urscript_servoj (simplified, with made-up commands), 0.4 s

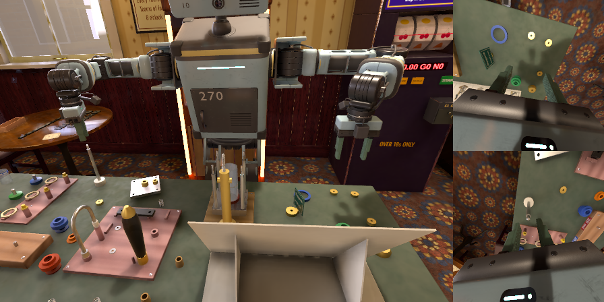R joints 118 108 -96 124 -91 93 -99, 274 -523 987, -1 0 -100, 91 42 -1, 32. L joints 116 89 -100 126 88 -86 37, 345 420 962, 0 -1 -100, 1 100 -1, 64. Torso joints 456. Base. Camera 1042 137 1346, -87 -13 -47, -12 99 -5
right: servoj([2.0626, 1.8904, -1.6673, 2.1673, -1.5910, 1.6267, -1.7287])
right: rq_move(180)
left: servoj([2.0259, 1.5483, -1.7477, 2.2015, 1.5319, -1.5030, 0.6452])
left: rq_move(107)
set_torso([0.456])
set_base([0.000, 0.000, 0.0000])

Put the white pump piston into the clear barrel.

right: servoj([2.0543, 1.8903, -1.6778, 2.1668, -1.5993, 1.6104, -1.7292])
left: servoj([2.0257, 1.5462, -1.7474, 2.2021, 1.5299, -1.5043, 0.6488])
